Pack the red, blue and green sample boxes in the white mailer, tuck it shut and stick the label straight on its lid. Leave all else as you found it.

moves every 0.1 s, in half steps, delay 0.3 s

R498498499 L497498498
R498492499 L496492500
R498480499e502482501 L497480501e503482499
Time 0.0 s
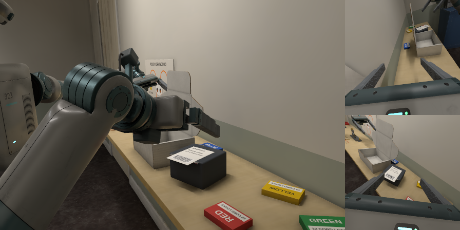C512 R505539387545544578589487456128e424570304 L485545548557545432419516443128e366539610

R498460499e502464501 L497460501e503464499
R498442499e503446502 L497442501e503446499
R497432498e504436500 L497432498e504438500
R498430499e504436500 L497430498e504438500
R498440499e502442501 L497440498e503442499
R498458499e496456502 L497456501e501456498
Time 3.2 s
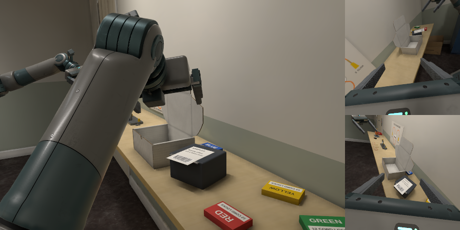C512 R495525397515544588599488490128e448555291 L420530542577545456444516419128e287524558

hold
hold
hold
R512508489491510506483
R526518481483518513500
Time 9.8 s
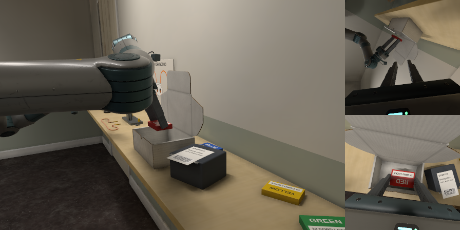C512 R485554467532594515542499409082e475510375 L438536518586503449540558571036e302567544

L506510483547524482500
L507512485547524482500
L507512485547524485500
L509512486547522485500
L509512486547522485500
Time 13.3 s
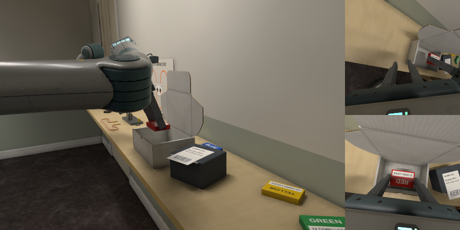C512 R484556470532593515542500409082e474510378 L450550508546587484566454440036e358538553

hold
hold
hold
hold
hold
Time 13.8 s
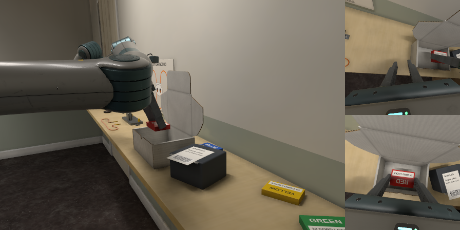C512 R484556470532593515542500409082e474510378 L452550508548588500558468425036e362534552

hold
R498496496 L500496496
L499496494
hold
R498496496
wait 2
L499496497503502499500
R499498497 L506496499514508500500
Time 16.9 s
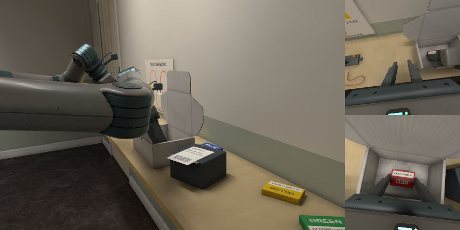C512 R487579471533593514542499409082e473523377 L456550508553581524541500409036e369527551

R499498497
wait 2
R498462492501502498500
R497424486
R504390472501506498500
R513378456500510500477
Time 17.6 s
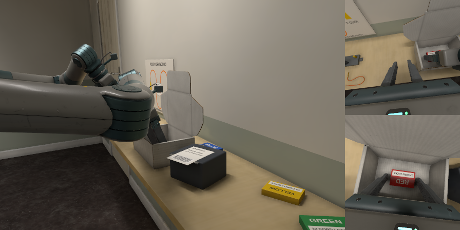C512 R487580472533593515542500409105e473524377 L456550508554581524541500409036e369527551

R528388433498512499500
R543406414498512499500
R559430395498514499500
R570452381500514500500
R579468372500516500500
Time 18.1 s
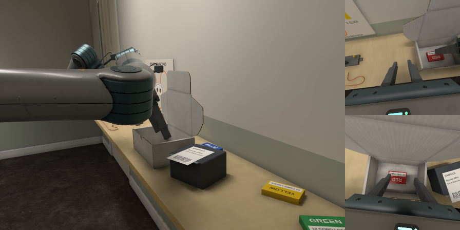C512 R489561465534593513537500407082e475515374 L456550508554581524541500409036e369527551

R583478368501516498500
R585482367501516498500
R586486368499516497500
R588490369498516499500
R588492369498516499500
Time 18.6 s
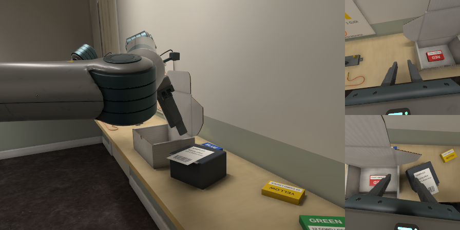C512 R503553442536593510528500404082e478510355 L456550508554581524541500409036e369527551

R590496370499518497500
R591498371499518497500
R591502371499518497500
R592504374501518498500
R592508374501518498500
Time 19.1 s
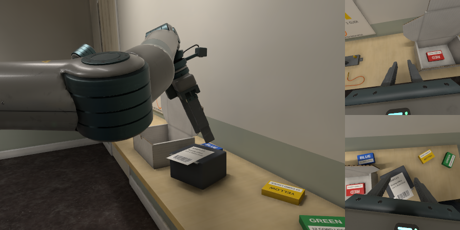C512 R520552418538592506518499402082e477510335 L456550508554581524541500409036e369527551

R594510375501518498500e485498441
R594512375499518497500
R594514375499518497500
R594516375499520497500
R595520376499520497500
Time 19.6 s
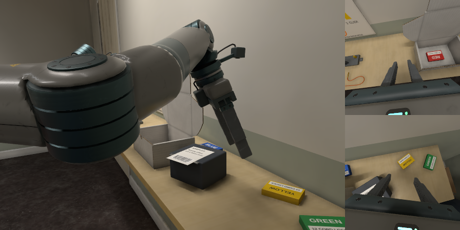C512 R538554394538592502506500400082e474511320 L456550508554581524541500409036e369527551

R592528381500520496500
R587538389500518496500
R574554409500518496500
R560566431499516497500
R538554458
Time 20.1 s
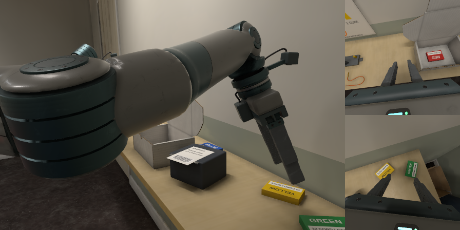C512 R556558371539592497493500400082e472511312 L456550508554581524541500409036e369527551

R520534480
hold
hold
R497498501
hold
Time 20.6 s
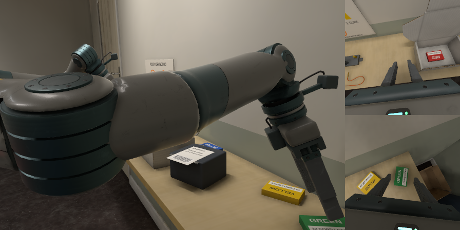C512 R566568360540592494485500401082e472515312 L456550508553581524541500409036e369527551

hold
hold
R496496502
R497496505
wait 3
R497496501
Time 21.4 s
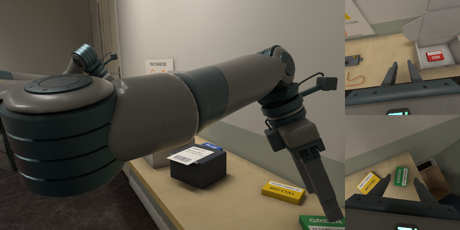C512 R566568360540591494485500401082e472515312 L456550508553581524541500409036e369527551

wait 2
R503528502
R512558503500498500500
R515576502
R514570500
R508548498
hold
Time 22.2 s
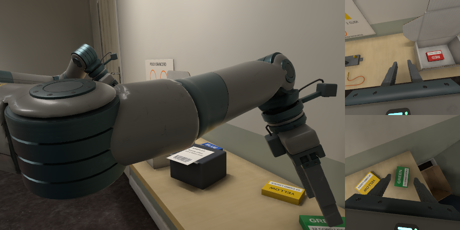C512 R567573361540591494486500401082e472517313 L456550508554581524541500409036e369527551

L496498500
hold
hold
R497498501499500497465
hold
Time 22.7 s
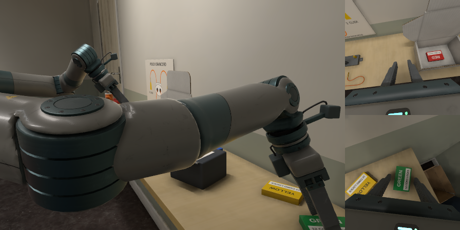C512 R569581360540591494486500401082e472521315 L456550508554581524541500409036e369527551

R497498501
R497498501500500500500
hold
R497500501500500500492
R492482505500498500500
R481450512500496500500
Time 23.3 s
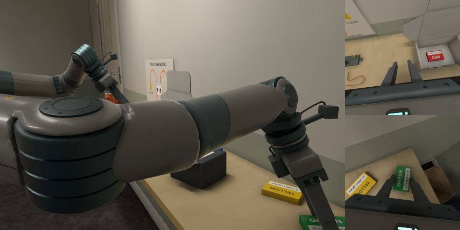C512 R569581360541591494486500401054e472521315 L456550508553581524541500409036e369527551

R461422528500492500500
R441408548500490500500
R421414568500488500500
R408428589500486500500
R401442601499484502500e505476510
R397454607499484502500
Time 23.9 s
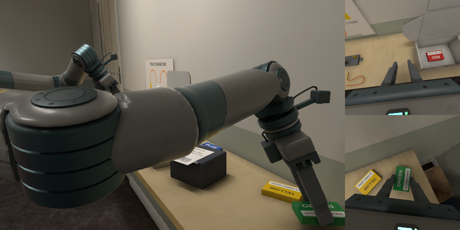C512 R565573364541591495489500401054e471518312 L456550508553581524541500409036e369527551

R393462612501484503500
R392468614501482503500
R393472617501482503500
R393474617500482500500
R395478618500482500500
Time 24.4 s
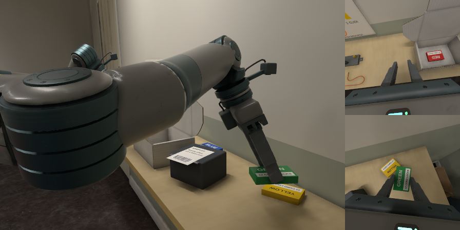C512 R547561382542591499499500400054e472514313 L456550508553581524541500409036e369527551

R395480618500484500500
R395484618499482502500
R396486619501482503500
R397490622500482500500e516492591
R399492623502482501500
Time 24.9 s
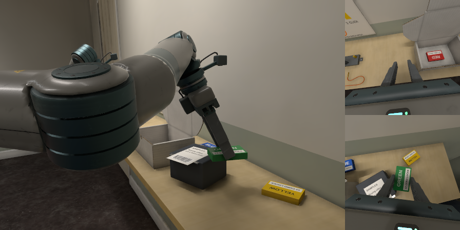C512 R527557404541591504510500401054e475513322 L456550508553581524541500409036e369527551

R402492625500482500500
R405492627502482501500
R410492628500482500500
R413492630500482500500
R415490633500482500500
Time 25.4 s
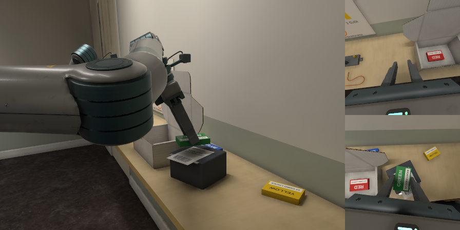C512 R508555427540591509522500402054e478512338 L456550508553581524542500409036e369527551

R421490637502482501500
R426494631502482501500
R437504621502482501500
R452508595501486498500
R469506561
